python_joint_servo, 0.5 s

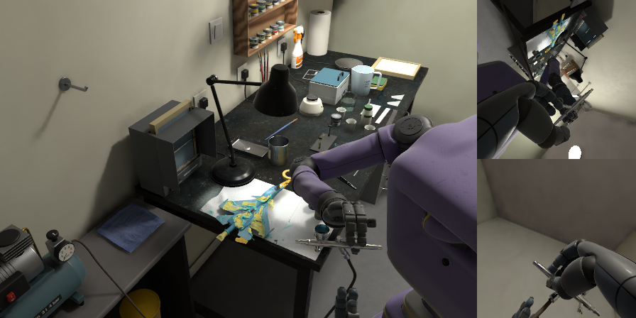R joints 72 31 -59 118 -51 -17 117, 529 24 358, 49 87 -10, 8 6 99, 4, tips 18 31 105, 26 50 106, 7 50 106. L joints 81 25 -62 58 -5 91 -83, 586 94 312, -23 -46 86, 45 73 52, 31, tips 16 -17 105, 26 -63 107, 7 -63 107. Torso joints 205. Camera 905 391 891, -32 -75 -58, -91 40 -2
right.servo_j([1.255, 0.549, -1.025, 2.068, -0.882, -0.294, 2.041])
right.gripper.move(0.004)
right.move_thumb(0.018, 0.031, 0.105)
right.move_index(0.026, 0.050, 0.106)
right.move_middle(0.007, 0.050, 0.106)
left.servo_j([1.414, 0.436, -1.075, 1.015, -0.083, 1.584, -1.445])
left.gripper.move(0.031)
left.move_thumb(0.016, -0.017, 0.105)
left.move_index(0.026, -0.063, 0.107)
left.move_middle(0.007, -0.063, 0.107)
torso.move(0.205)

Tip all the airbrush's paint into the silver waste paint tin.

right.servo_j([1.308, 0.831, -1.050, 2.207, -0.710, -0.561, 1.909])
right.gripper.move(0.000)
right.move_thumb(0.022, 0.066, 0.084)
right.move_index(0.026, 0.026, 0.090)
right.move_middle(0.007, 0.036, 0.100)
left.servo_j([1.370, 0.557, -1.042, 1.007, -0.066, 1.718, -1.431])
left.move_index(0.026, -0.064, 0.107)
left.move_middle(0.007, -0.064, 0.107)
